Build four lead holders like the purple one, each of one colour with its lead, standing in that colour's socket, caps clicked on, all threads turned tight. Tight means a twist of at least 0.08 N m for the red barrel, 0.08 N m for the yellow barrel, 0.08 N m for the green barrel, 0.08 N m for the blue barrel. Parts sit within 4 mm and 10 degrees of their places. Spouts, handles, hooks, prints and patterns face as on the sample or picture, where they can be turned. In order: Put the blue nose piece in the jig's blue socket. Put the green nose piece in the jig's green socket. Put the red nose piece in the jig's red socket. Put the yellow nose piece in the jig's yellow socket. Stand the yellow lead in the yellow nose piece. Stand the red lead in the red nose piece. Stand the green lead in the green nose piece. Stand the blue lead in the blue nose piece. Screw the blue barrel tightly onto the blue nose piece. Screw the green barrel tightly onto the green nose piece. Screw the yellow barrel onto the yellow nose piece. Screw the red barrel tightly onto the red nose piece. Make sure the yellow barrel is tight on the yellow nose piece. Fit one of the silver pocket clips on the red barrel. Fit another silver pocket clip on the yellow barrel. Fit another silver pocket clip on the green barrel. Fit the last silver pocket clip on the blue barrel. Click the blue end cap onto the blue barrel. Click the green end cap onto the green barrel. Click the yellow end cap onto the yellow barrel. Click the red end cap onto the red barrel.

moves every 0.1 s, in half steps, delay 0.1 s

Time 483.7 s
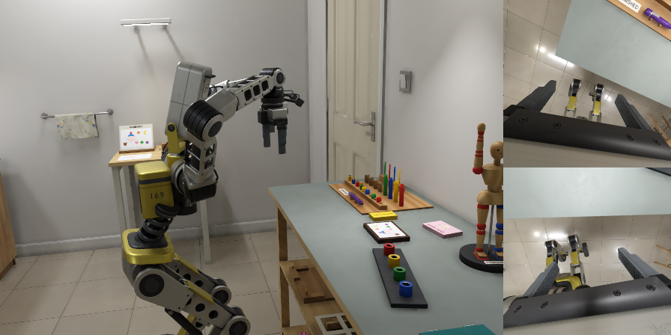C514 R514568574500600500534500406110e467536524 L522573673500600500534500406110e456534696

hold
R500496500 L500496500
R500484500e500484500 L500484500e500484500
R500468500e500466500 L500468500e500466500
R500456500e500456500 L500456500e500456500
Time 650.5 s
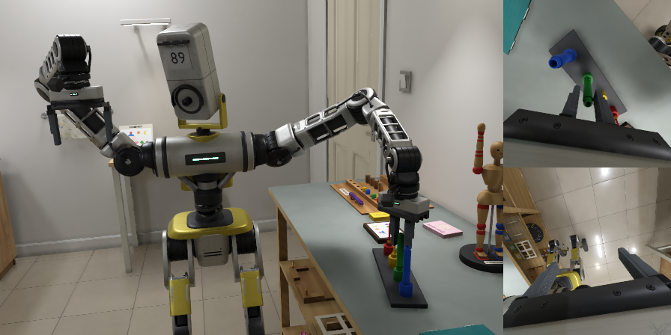C514 R396543501500600500401500487110e358510558 L585614489500600501443499582026e580535556

hold
L500500500
hold
L500500500500506500494
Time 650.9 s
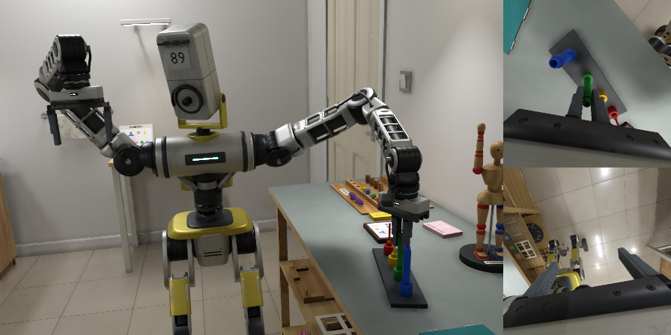C514 R396543501500600500401500487110e358510558 L585614489500600501443499582015e579535556

L500500500500526500500
L500500500500552500500
L500500500500580500500
L500500500500600500500
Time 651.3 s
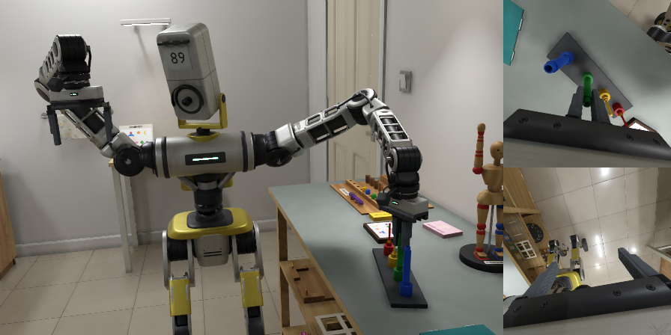C514 R396543501500600500401500487110e358510558 L585614489500600501461499592015e580536556

L500500500498610501500e513522510
L500500500498612501500
L500500500500612500500
L500500500500612500500
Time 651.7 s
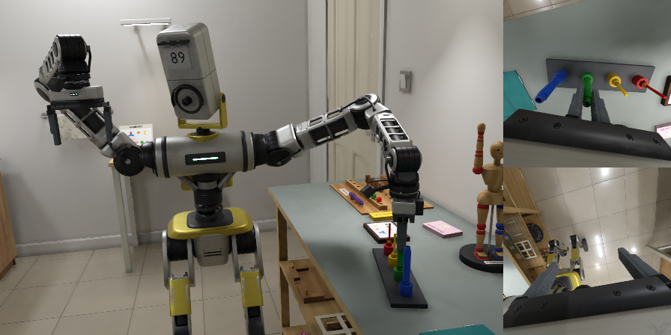C514 R396543501500600500401500487110e358510558 L585614489500600500538500593015e582540558

L500500500500610500500
L500500500500610500500e508518504
L500500500500612500500
L503500500500612503500
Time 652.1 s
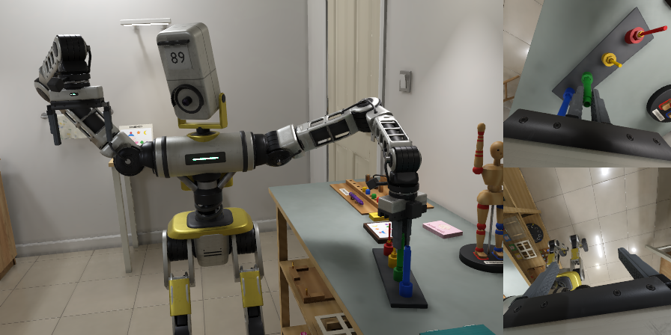C514 R396543501500600500401500487110e358510558 L585614489500600501594500535014e584543559

L502500499500612500500
L500500500500612500500
L500500500500612500500
L501500502500610500500e505514503
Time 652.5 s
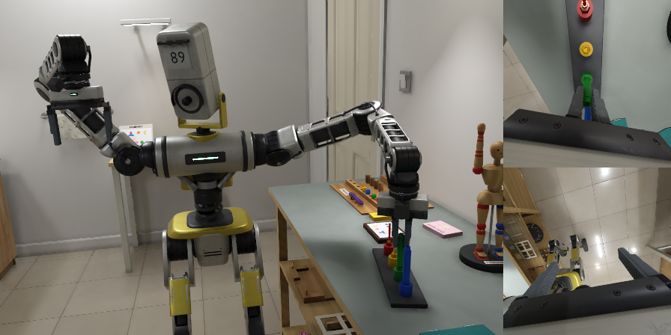C514 R396543501500600500401500487110e358510558 L585614489500600501588501453014e584545559

L503502500500610500500
L502502499500612500500
L502500499500612500500
L502500499500612500500
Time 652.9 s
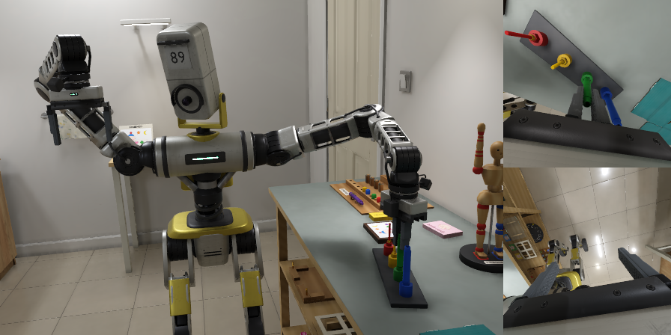C514 R396543501500600500401500487110e358510558 L585614489499600501525501403014e585547559

L503500500498612501500e504512505
L502500499497612500500
L502500499499610498500
L502500499499608498500
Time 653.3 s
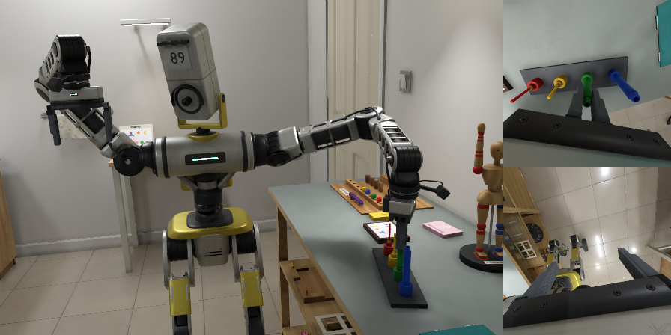C514 R396543501500600500401500487110e358510558 L585614489499600501445500416014e586549560

L502500499499592498500
L500500500499568498511
L500500500500538500500
hold
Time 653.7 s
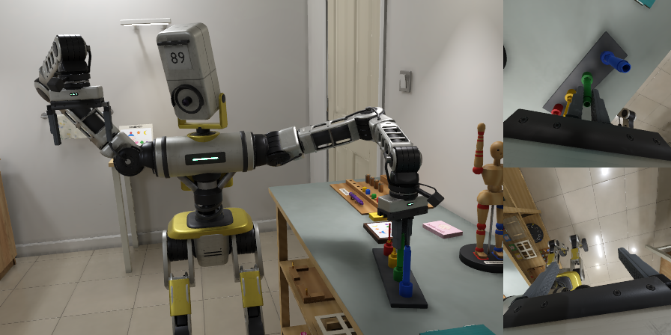C514 R396543501500600500401500487110e358510558 L585614489500600501405500469025e586549560

hold
L500500500499496498500
L500500500499474498500e503506503
L500500500500448500500
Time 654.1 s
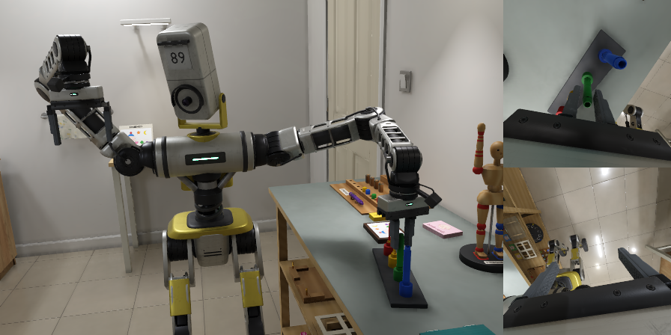C514 R396543501500600500401500487110e358510558 L585614489500600500404500473025e586549560

L500502500500420500500
L499500498500398500500
L500500500502390499500
L500500500502390499500e499498498
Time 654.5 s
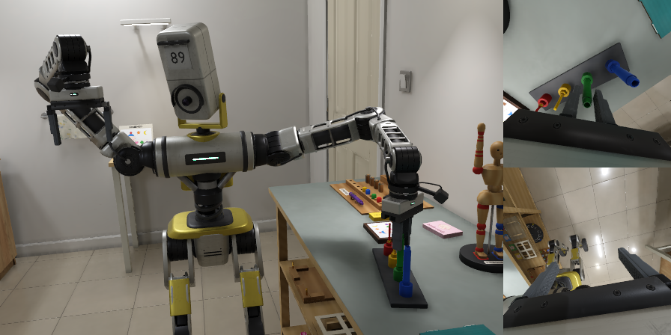C514 R396543501500600500401500487110e358510558 L585614489500600500432500426025e586549560

L500500500500388500500
L500500500500388500500
L502498499499388498500
L500500500499388498500
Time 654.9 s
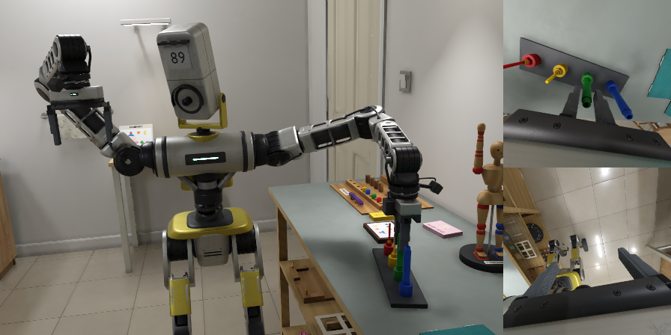C514 R396543501500600500401500487110e358510558 L585614489500600501509501400025e585547559

L500500500500388500500e499496498
L500500500500390500500
L500500500500390500500
L500500500500388500500
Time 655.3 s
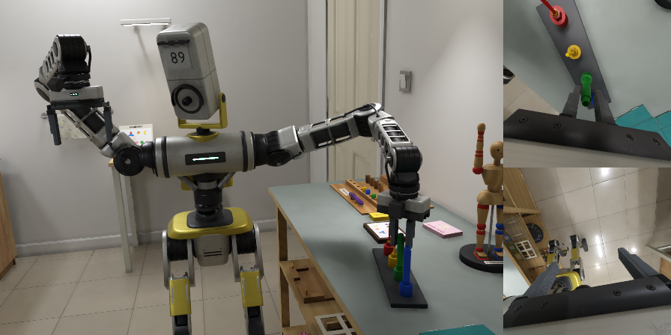C514 R396543501500600500401500487110e358510558 L585614489500600501580501440025e585546559

L500500500502388499500
L500500500502388499500e497494497
L500500500499388498500
L500500500499388498500
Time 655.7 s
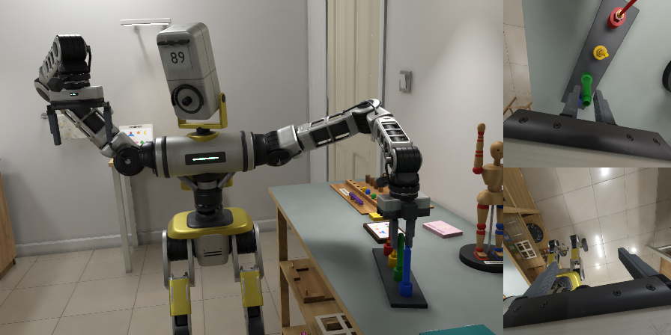C514 R396543501500600500401500487110e358510558 L585614489500600501598500519025e584544559

L500500500500390500500
L500500500500390500500
L500500500500388500500e493488495
L500500500502388499500
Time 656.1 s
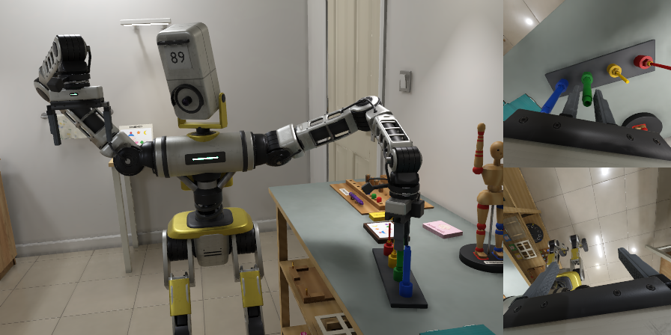C514 R396543501500600500401500487110e358510558 L585615489500600500552500585025e583541558

L500500500502388499500
L499498498500392500500e493486495
L500500500500410500500
L501502502500432500500
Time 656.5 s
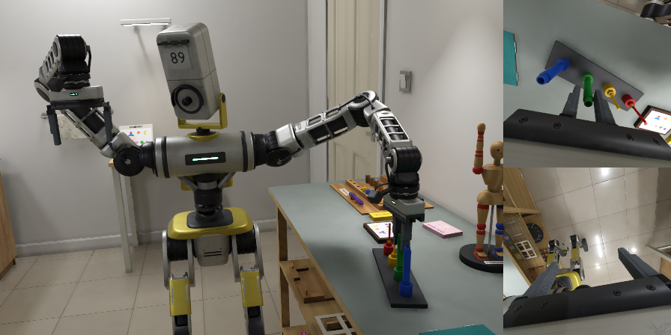C514 R396543501500600500401500487110e358510558 L585614489500600501473499596025e581537557

L500500500500462500500
hold
hold
hold
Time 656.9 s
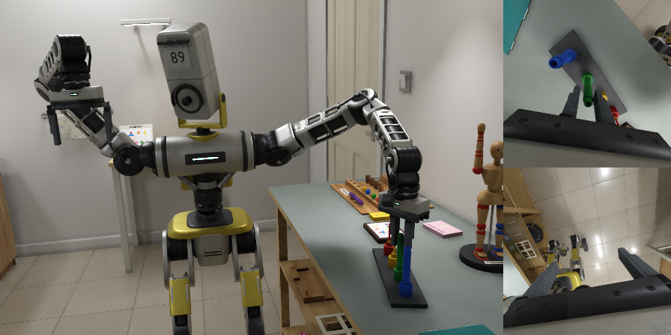C514 R396543501500600500401500487110e358510558 L585614489500600501443499582025e580536556

L500500500500500500484
hold
hold
hold
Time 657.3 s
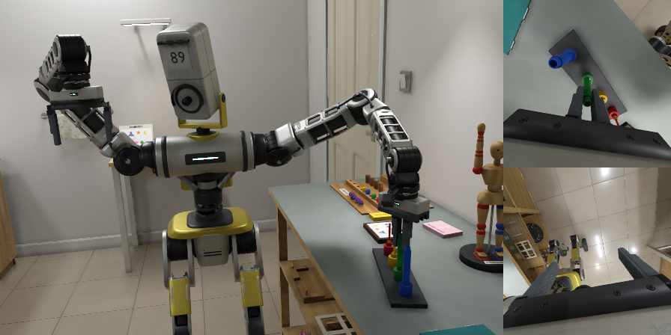C514 R396543501500600500401500487110e358510558 L585614489499600501443499582014e580536556

L500500500500514500494
L500500500500538500500
L500500500500568500500
L500500500500592500500
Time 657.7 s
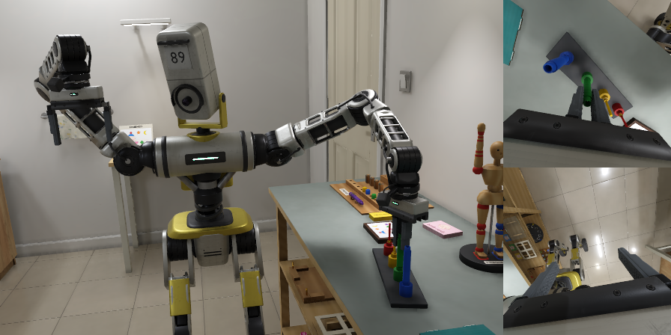C514 R396543501500600500401500487110e358510558 L585614489499600501461499592014e580537557

L500500500500606500500
L500500500498610501500e512522508
L500500500498612501500
L500500500498612501500
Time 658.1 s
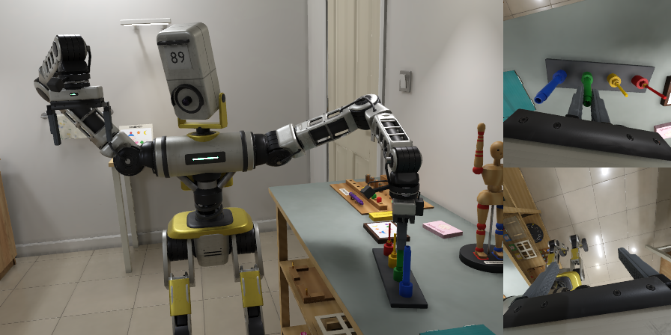C514 R396543501500600500401500487110e358510558 L585614489499600501537499593014e582540558

L500500500500612500500
L500500500500612500500
L500500500500610500500e507516505
L502500499500610500500
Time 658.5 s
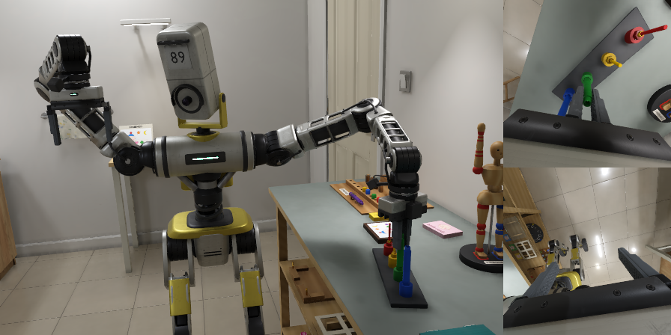C514 R396543501500600500401500487110e358510558 L585614489500600501594500534014e583542558

L502500499498612501500
L502500499498612501500
L500500500500612500500
L500500500500612500500
